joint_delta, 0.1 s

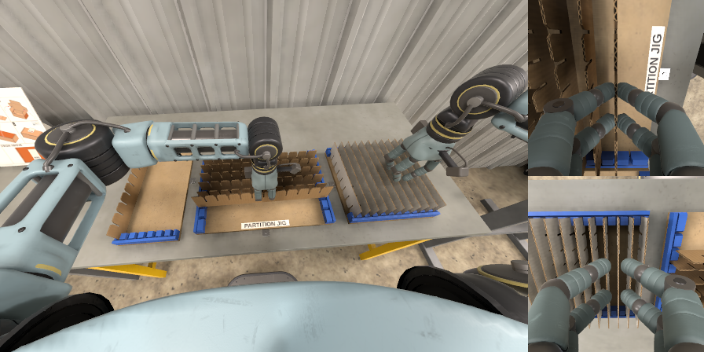R joints 23 97 -20 123 -83 89 120, 364 -378 202, -1 0 -100, -1 100 0, 9, tips 19 -12 131, 19 13 131, -19 13 131, -19 -13 131. L joints 82 15 -94 102 -99 86 -91, 378 -24 108, -1 0 -100, -100 0 1, 0, tips 19 6 131, 19 -7 131, -19 -7 131, -19 7 130. Torso joints 739. Base. Head -4 57. Camera 123 -7 593, 54 -4 -84, -7 -100 0

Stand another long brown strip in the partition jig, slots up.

R500500500499500500499500t500501500i500500500m500500500r500500500 L498502498500497496500500t500488494i500519490m500519490r500483491 B500500500
